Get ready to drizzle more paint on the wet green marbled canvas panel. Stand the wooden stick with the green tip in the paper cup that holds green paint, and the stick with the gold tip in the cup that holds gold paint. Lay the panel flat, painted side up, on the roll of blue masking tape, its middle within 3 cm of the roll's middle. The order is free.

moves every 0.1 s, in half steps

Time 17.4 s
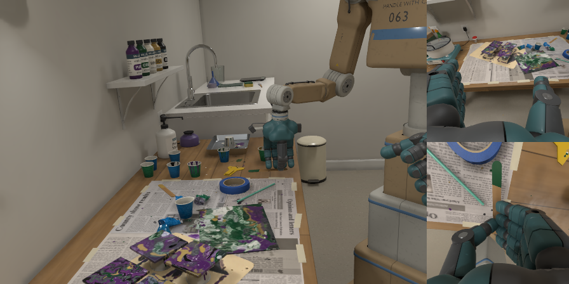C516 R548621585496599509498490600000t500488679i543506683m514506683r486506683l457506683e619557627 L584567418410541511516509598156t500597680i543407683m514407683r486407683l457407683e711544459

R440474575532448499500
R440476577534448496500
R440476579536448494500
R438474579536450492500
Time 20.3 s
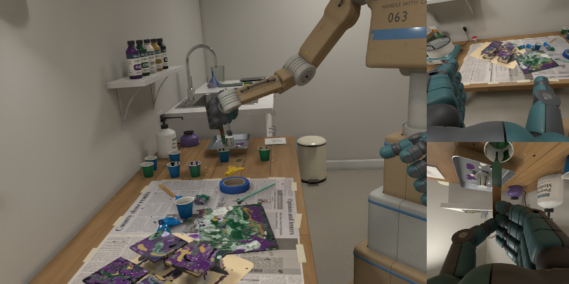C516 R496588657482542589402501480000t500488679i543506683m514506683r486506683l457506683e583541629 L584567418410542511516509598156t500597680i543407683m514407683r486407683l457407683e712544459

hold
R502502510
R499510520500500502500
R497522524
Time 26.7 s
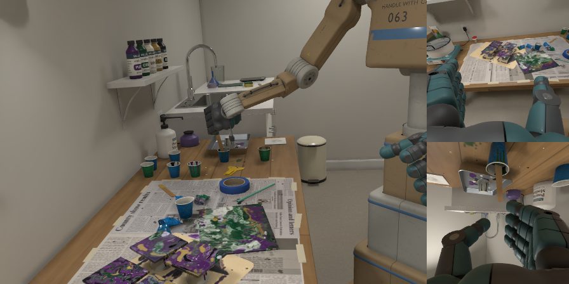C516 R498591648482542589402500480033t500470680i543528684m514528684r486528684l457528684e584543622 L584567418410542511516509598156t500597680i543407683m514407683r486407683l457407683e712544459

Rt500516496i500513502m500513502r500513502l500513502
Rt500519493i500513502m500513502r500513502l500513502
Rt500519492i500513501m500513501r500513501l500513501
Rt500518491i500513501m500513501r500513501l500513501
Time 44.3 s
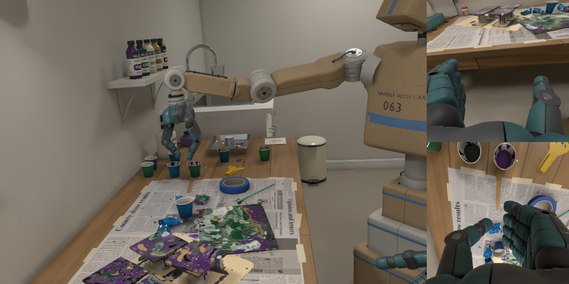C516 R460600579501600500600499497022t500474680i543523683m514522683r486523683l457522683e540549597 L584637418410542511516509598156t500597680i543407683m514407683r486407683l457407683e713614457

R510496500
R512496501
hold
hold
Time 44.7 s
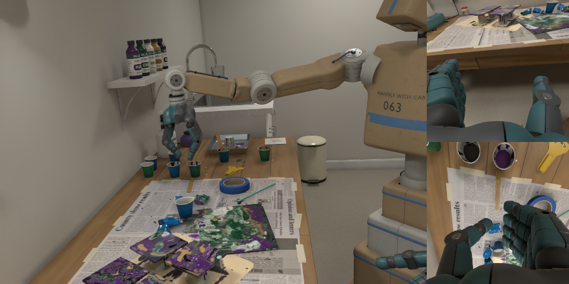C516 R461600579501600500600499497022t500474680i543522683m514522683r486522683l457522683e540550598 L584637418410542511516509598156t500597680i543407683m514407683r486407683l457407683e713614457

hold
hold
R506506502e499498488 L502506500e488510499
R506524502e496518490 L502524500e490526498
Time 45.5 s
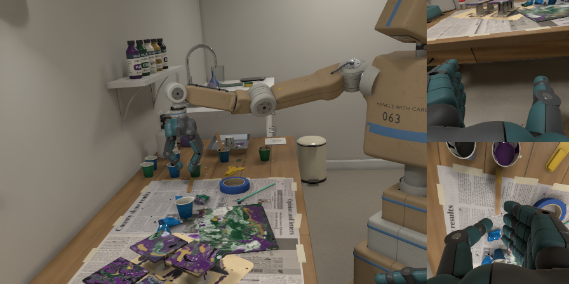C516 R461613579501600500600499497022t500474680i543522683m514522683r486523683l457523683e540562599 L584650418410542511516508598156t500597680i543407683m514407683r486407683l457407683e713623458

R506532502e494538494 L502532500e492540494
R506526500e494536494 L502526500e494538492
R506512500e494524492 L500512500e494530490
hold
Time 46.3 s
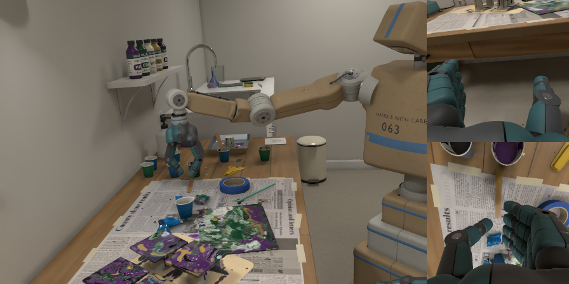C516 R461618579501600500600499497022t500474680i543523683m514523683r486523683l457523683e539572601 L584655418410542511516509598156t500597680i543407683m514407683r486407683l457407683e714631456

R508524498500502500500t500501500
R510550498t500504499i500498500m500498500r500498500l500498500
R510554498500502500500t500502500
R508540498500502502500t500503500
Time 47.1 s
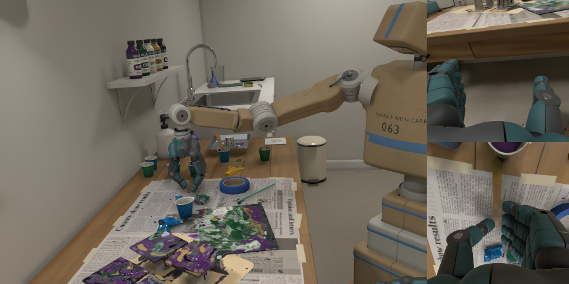C516 R462631579500600500600500495014t500480679i543519683m514519683r486519683l457519683e540580602 L584655418410542511516509598156t500597680i543407683m514407683r486407683l457407683e714631456

R506496500t500498501i500500501m500500501r500500501l500500501
hold
hold
R504500500
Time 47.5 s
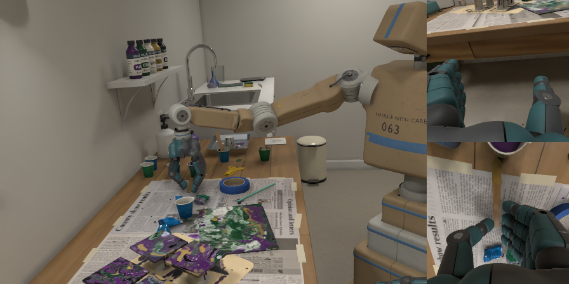C516 R462631579500600500600500495016t500478680i543520684m514520684r486520684l457520684e541580602 L584655418410542511516509598156t500597680i543407683m514407683r486407683l457407683e714631456

R504504500i500500499m500500499r500500499l500500499
R506506500
R506506502
R504506502
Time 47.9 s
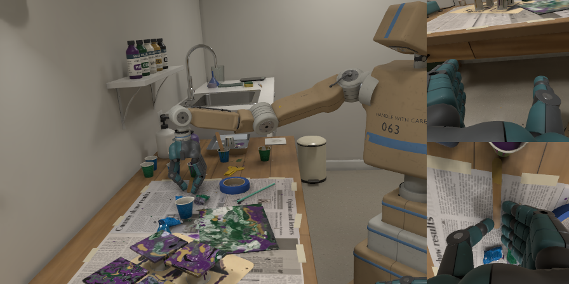C516 R462633579500600500600500495016t500478680i543520683m514520683r486520683l457520683e541581602 L584655418410542511516509598156t500597680i543407683m514407683r486407683l457407683e714631456

R506496500
hold
hold
hold
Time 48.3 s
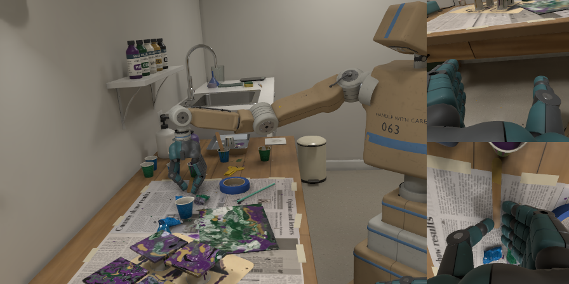C516 R462633579500600500600500495016t500478680i543520683m514520683r486520683l457520683e541581602 L584655418410542511516509598156t500597680i543407683m514407683r486407683l457407683e714631456

hold
hold
R504500502
R504502502
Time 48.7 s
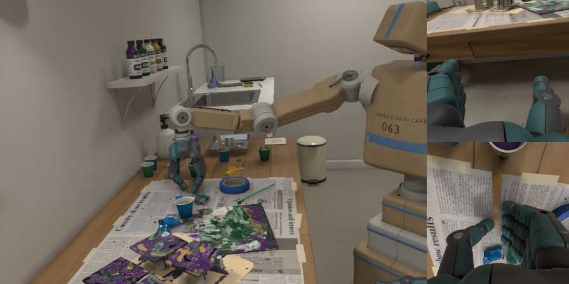C516 R462633579500600500600500495015t500478680i543520683m514520683r486520683l457520683e541581602 L584655418410542511516509598156t500597680i543407683m514407683r486407683l457407683e714631456

Rt500498501
hold
hold
R506504502t500497501
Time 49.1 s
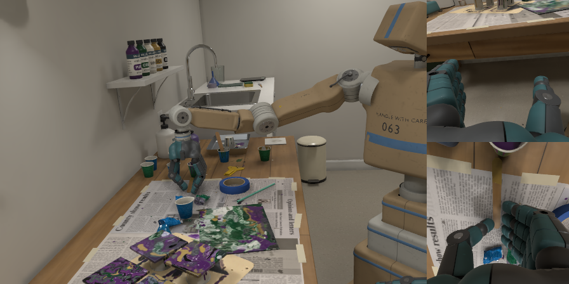C516 R462633579500600500600500495015t500478680i543520683m514520683r486520683l457520683e541581602 L584655418410542511516509598156t500597680i543407683m514407683r486407683l457407683e714631456

R506506502
hold
hold
R506506502500502500500
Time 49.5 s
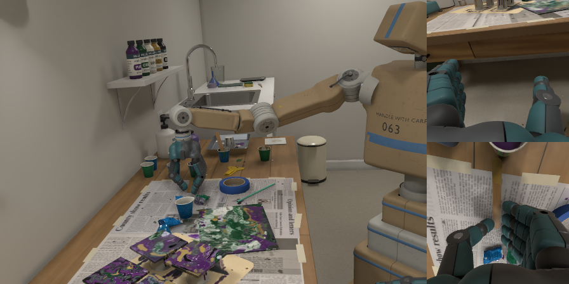C516 R462633579499600500600501495015t500479680i543520683m514520683r486520683l457520683e541581602 L584655418410542511516509598156t500597680i543407683m514407683r486407683l457407683e714631456

R506508502500502502500t500496501
R506508502500500502500t500496502
hold
Rt500495502
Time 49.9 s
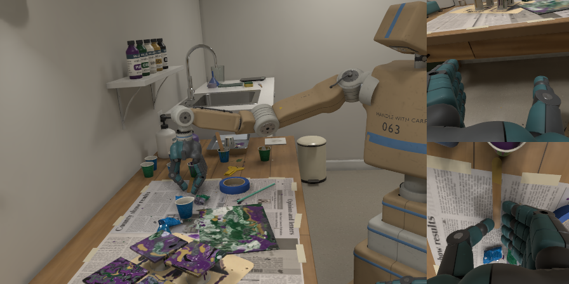C516 R462633579497600500600503495015t500478680i543519683m514519683r486519683l457519683e541583604 L584655418410542511516509598156t500597680i543407683m514407683r486407683l457407683e713631456

hold
Rt500495502
R506508502500500500500
R506508502500500502500
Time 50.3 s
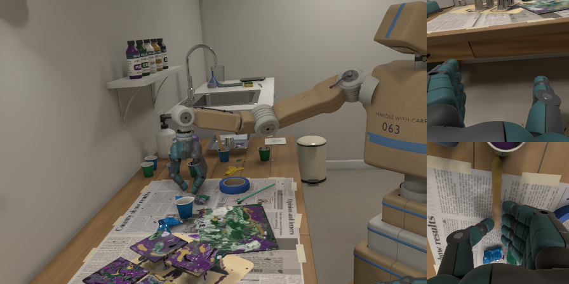C516 R462633579496600500600504495015t500478680i543519683m514519683r486519683l457519683e542584604 L584655418410542511516508598156t500597680i543407683m514407683r486407683l457407683e713631456

Rt500494502
R504508502500500500500i500500501m500500501r500500501l500500501
hold
Rt500495502
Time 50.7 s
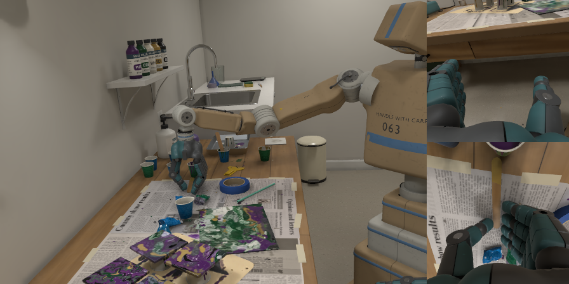C516 R462633579495600500600505495017t500476681i543519683m514519683r486519683l457519683e542585605 L584655418410542511516509598156t500597680i543407683m514407683r486407683l457407683e713631456

Rt500501501i500498501m500498501r500498501l500498501
Rt500506500i500495500m500495500r500495500l500495500
hold
Rt500507499i500494500m500494500r500494500l500494500
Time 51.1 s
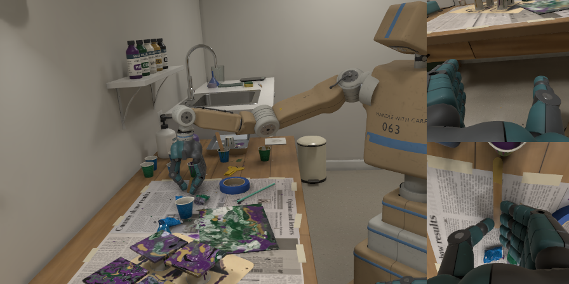C516 R462633579495600500600505495010t500479681i543515684m514515684r486515684l457515684e542585605 L584655418410542511516508598156t500597680i543407683m514407683r486407683l457407683e713631456

Rt500507499i500495500m500495500r500495500l500495500
Rt500507499i500495500m500495500r500495500l500495500
Rt500506500i500495500m500495500r500495500l500495500
Rt500505500
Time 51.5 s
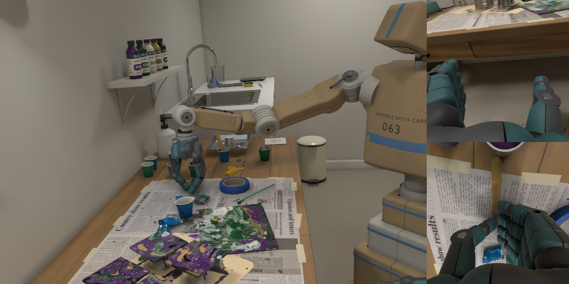C516 R462633578496600500600504495000t500485680i543509684m514509684r486509684l457509684e542585605 L584655418410542511516508598156t500597680i543407683m514407683r486407683l457407683e713631456

Rt500505500
Rt500507497i500497499m500497499r500497499l500497499
Rt500514494i500494498m500494498r500494498l500494498
Rt500518491i500492497m500492497r500492497l500492497
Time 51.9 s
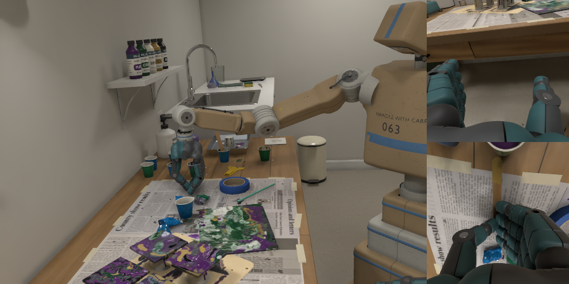C516 R462633578496600500600504495000t500489680i543506683m514506683r486506683l457506683e542585605 L584655418410542511516508598156t500597680i543407683m514407683r486407683l457407683e713631456

hold
hold
hold
hold
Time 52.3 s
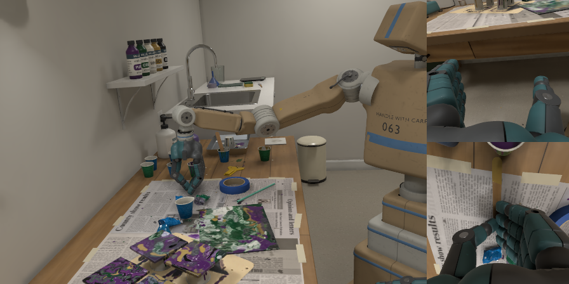C516 R462633578496600500600504495000t500489680i543506683m514506683r486506683l457506683e542585605 L584655418410542511516508598156t500597680i543407683m514407683r486407683l457407683e713631456

hold
hold
R504492498
R502476492
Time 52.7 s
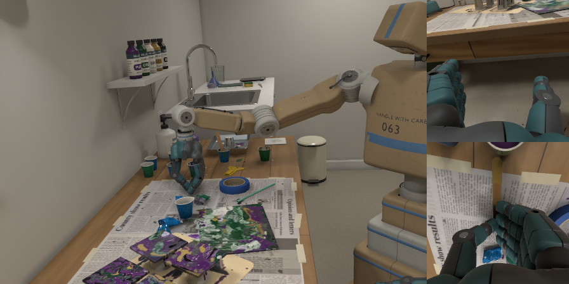C516 R462633578496600500600504495000t500489680i543506683m514506683r486506683l457506683e542585605 L584655418410542511516508598156t500597680i543407683m514407683r486407683l457407683e713631456

R503460488
R505456488
R505460488
R502470492
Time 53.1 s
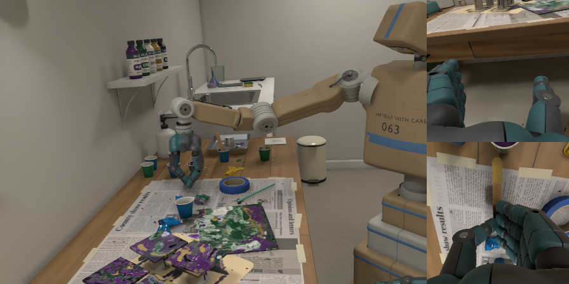C516 R462624575496600500600504495000t500489680i543506683m514506683r486506683l457506683e541581602 L584655418410542511516509598156t500597680i543407683m514407683r486407683l457407683e714631456

R504482496
hold
R504496500
hold
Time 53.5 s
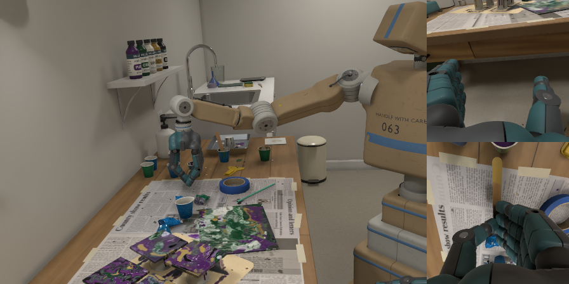C516 R462623575496600500600504495000t500489680i543506683m514506683r486506683l457506683e540580602 L584655418410542511516509598156t500597680i543407683m514407683r486407683l457407683e714631456

hold
R504492500 L502492500
R504484500e501478486 L502484500e488490499
R504472502e501466486 L502474500e488478501
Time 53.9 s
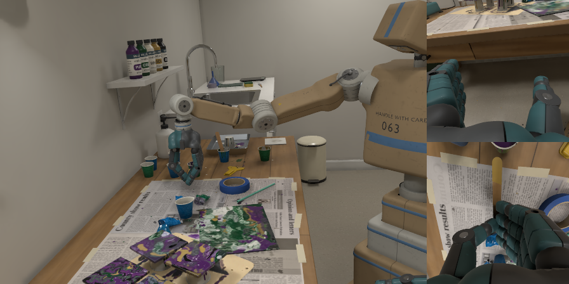C516 R462621575496600500600504495000t500489680i543506683m514506683r486506683l457506683e540578601 L584652418410542511516509598156t500597680i543407683m514407683r486407683l457407683e714630456

R504464502e503456484 L502466500e486470503
R506460500e503450484 L502460500e486466503
R506452498e503444482 L502452500e488460501
R504446500e501440482 L502446500e488458499
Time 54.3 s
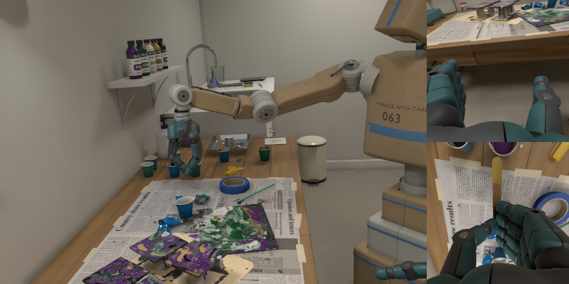C516 R462612575496600500600504495000t500489680i543506683m514506683r486506683l457506683e541569601 L584643418410542511516509598156t500597680i543407683m514407683r486407683l457407683e713622456

R504448500e501440482 L502450500e488460499
R506454500e501444484 L502456500e488462501
R506460500e503448484 L502460500e488464503
R504460502e503448484 L502460500e488464503
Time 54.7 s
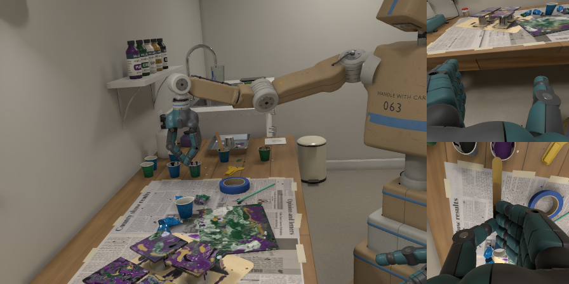C516 R462603575496600500600504495000t500489680i543506683m514506683r486506683l457506683e542558600 L584635418410542511516509598156t500597680i543407683m514407683r486407683l457407683e713613456

R504458502e501446484 L502460502e488464503
R504458500e503446484 L502460502e488464503
R506460500e503446484 L502460500e488462501
R506458500e503446486 L504458498e488460501
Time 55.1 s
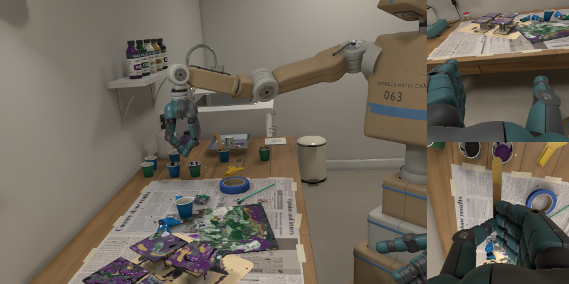C516 R462594575496600500600504495000t500489680i543506683m514506683r486506683l457506683e542548599 L584625418410542511516509598156t500597680i543407683m514407683r486407683l457407683e713605457

R506456500e501444486 L504458500e488460501
R506454500e501442484 L502456500e488460501
R506458500e501444484 L502458500e486462501
R506458500e501446484 L502458500e486462501
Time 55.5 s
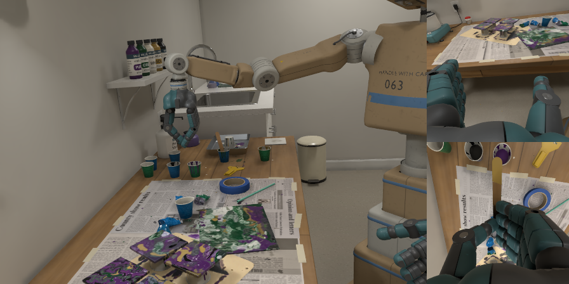C516 R462585575496600500600504495000t500489680i543506683m514506683r486506683l457506683e543538598 L584616418410542511516509598156t500597680i543407683m514407683r486407683l457407683e713596457

R506460500e501446486 L502460500e488462501
R506456502e501444484 L502458500e488460501
R506454502e501442484 L502456500e488460499
R506456502e501444484 L504458500e488462499
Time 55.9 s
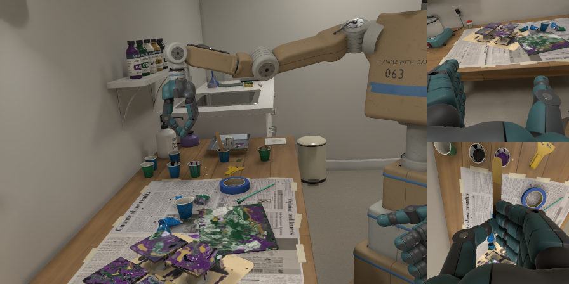C516 R462577575496600500600504495000t500489680i543506683m514506683r486506683l457506683e543528598 L584609418410542511516509598156t500597680i543407683m514407683r486407683l457407683e712587458

R508462500e501448484 L504462500e488464501
R508460500e501446486 L502460500e486462501
R508456502e501442486 L502456502e486460499
R506454502e501442484 L502454502e488460499
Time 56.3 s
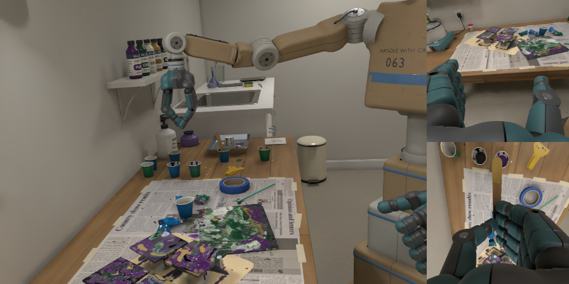C516 R462568575496600500600504495000t500489680i543506683m514506683r486506683l457506683e543519598 L584599418410542511516509598156t500597680i543407683m514407683r486407683l457407683e712578458

R508458502e501444484 L502458500e486462499
R508458500e501444484 L502460500e486460499
R508456500e501442484 L502458500e486460499
R506454500e499442484 L504456500e488460499
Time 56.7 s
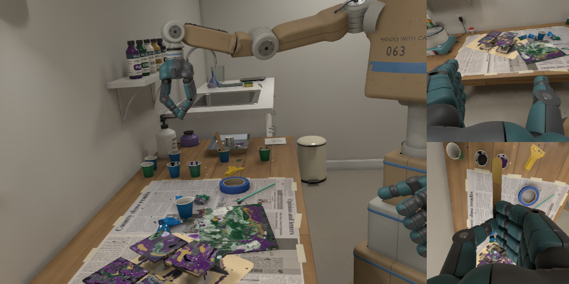C516 R462559575496600500600504495000t500489680i543506683m514506683r486506683l457506683e544509597 L584590418410542511516509598156t500597680i543407683m514407683r486407683l457407683e712569458

R508460502e501446486 L504460500e488462499
R508468502e501450486 L502468500e486464503
R508478502e501460486 L502478502e484474503
R508486502 L502486502e486486499
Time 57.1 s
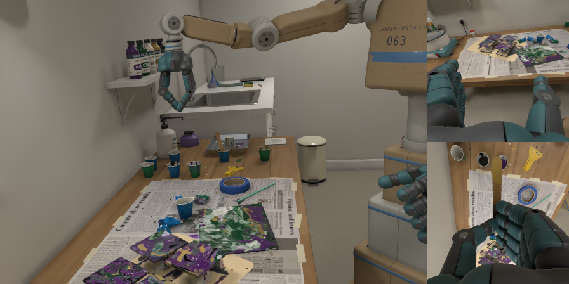C516 R462554575496600500600504495000t500489680i543506683m514506683r486506683l457506683e544502597 L584585418410542511516509598156t500597680i543407683m514407683r486407683l457407683e712562459

hold
hold
R508494500 L504496498
hold
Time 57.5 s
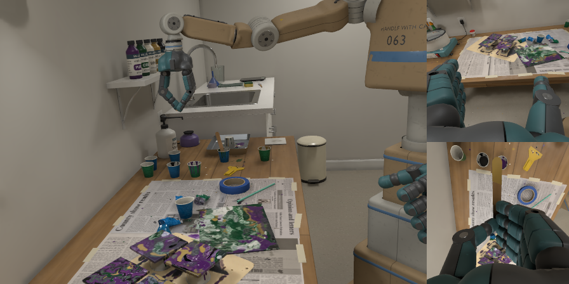C516 R462554575496600500600504495000t500489680i543506683m514506683r486506683l457506683e544502597 L584585418410542511516509598156t500597680i543407683m514407683r486407683l457407683e712561459

hold
R513506517506512502500
R520520535514524507500
R524540549521538513500 L502496502
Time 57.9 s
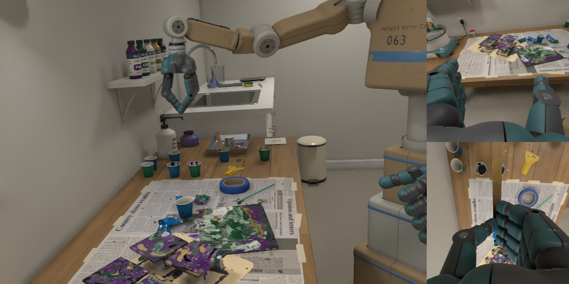C516 R464557580493599508598508483000t500489680i543506683m514506683r486506683l457506683e545508600 L584585418410542511516508598156t500597680i543407683m514407683r486407683l457407683e712561459

R523556557525548517500
R529566561525552521500
R535566564525552523500
R541564566523552527500
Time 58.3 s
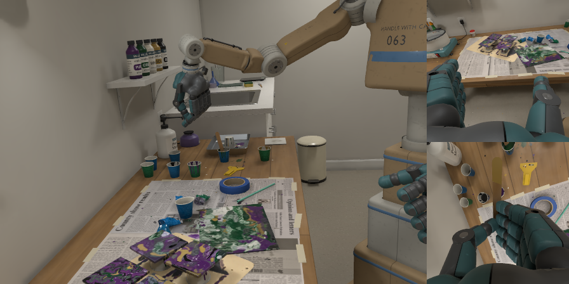C516 R469570592485595528585527454000t500489680i543506683m514506683r486506683l457506683e552527608 L584585418410542511516508598156t500597680i543407683m514407683r486407683l457407683e712561459

R545560564519550533500
R553556565516550537500
R557550565512548539500
R563546563510546541500
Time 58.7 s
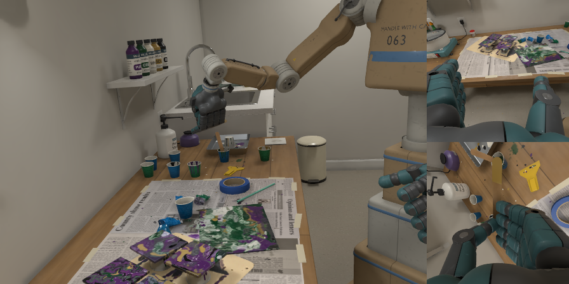C516 R479583606474585546551552432000t500489680i543506683m514506683r486506683l457506683e565545619 L584585418410542511516508598156t500597680i543407683m514407683r486407683l457407683e712561459

R567540563508544542500
R571534559504542544500
R575528560500542546500
R579520560498540548500
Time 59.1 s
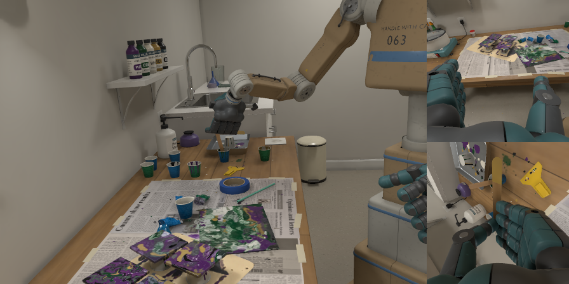C516 R494591619463573558507564423000t500489680i543506683m514506683r486506683l457506683e583558631 L584585418410542511516508598156t500597680i543407683m514407683r486407683l457407683e712561459

R582514556496538548500
R584506556492536550500
R584502554492536550500
R586494554490534552500
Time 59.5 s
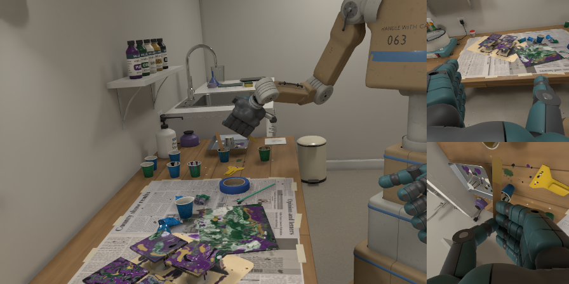C516 R512593632454561565462553424000t500489680i543506683m514506683r486506683l457506683e604565643 L584585418410542511516509598156t500597680i543407683m514407683r486407683l457407683e711561459

R586488552488532551500
R586482550486532551500
R580480546486530551500
R570478539488524545500
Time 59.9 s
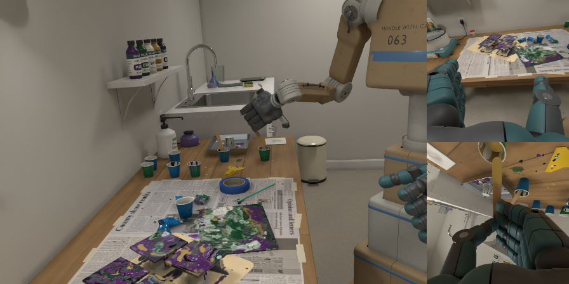C516 R531590642448550569430522432000t500489680i543506683m514506683r486506683l457506683e627567651 L584585418410542511516508598156t500597680i543407683m514407683r486407683l457407683e711561459

R559480533490520538500
R547484526493514526500
R533490520495510518500
R518494511
